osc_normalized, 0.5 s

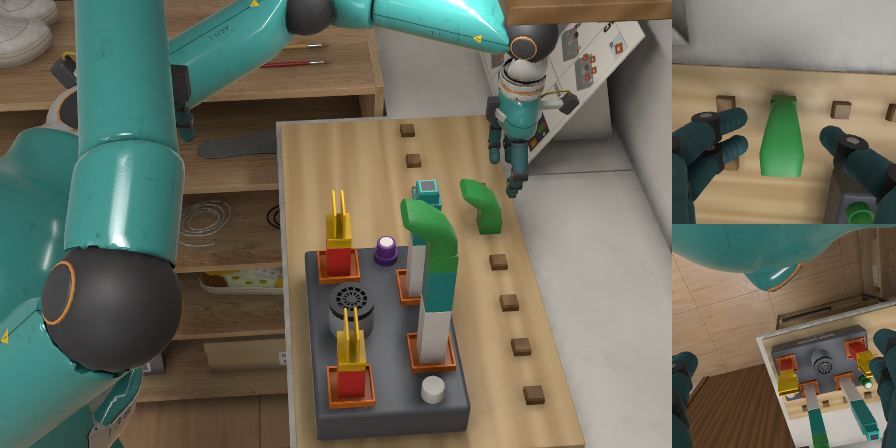R 216 44 401, 0 0 -100, 0 100 0, 126, tips 0 -75 146, 12 74 147, -12 74 147. L 595 412 127, 1 1 -100, 21 -98 -1, 54, tips 0 36 145, 12 -35 147, -12 -35 147. Base. Camera 495 -622 1030, -10 70 -71, 99 14 0

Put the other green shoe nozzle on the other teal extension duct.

[0.000, 0.000, 0.000, 0.000, 0.000, 0.000, -1.00, 0.000, 0.000, 0.000, 0.000, 0.000, 0.000, 0.000, 0.000, 0.000, -0.015, -0.003, -0.213, -0.013, 0.000, 0.014, 0.38, 0.000, -0.062, -0.006, 0.000, 0.057, -0.006, 0.000, 0.054, -0.006, 0.000, 0.000, 0.000]
